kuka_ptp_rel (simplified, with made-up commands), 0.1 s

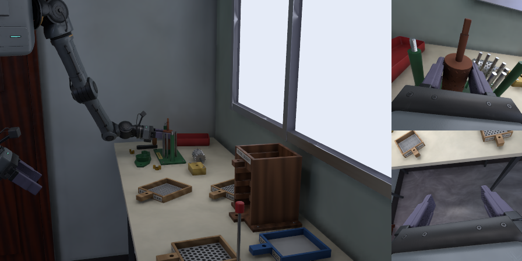R joints 22 45 -46 94 -38 -8 -141, 503 -148 990, 39 63 -67, 85 -52 0, 94. L joints 7 17 131 34 -68 -12 130, 186 751 907, 69 71 -14, 72 -69 0, 50. Torso joints 630. Base. Camera 1559 -746 1408, -61 76 -23, 78 62 0

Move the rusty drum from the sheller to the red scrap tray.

L: PTP_REL {A1 0.79, A2 -0.54, A3 0.13, A4 2.09, A5 -0.26, A6 -0.81, A7 0.97}
L: GRIP(40.3)
